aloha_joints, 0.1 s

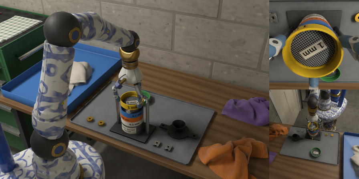R joints -4 13 13 112 -4 56 -65, 443 101 175, 0 0 -100, 11 99 0, 87, tips 0 -55 147, 45 25 146, -43 24 146. Torso joints 499. Base. Camera -129 -690 912, 49 65 -58, 79 -61 -3
[-0.068, 0.224, 0.219, 1.953, -0.064, 0.971, -1.143, 0.61, 0.000, -0.055, 0.147, 0.045, 0.025, 0.146, -0.043, 0.024, 0.146, 0.499, 0.000, 0.000, 0.000]

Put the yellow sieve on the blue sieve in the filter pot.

[-0.071, 0.235, 0.219, 1.960, -0.067, 0.954, -1.136, 0.51, 0.000, -0.045, 0.146, 0.028, 0.016, 0.144, -0.027, 0.015, 0.144, 0.499, 0.000, 0.000, 0.000]
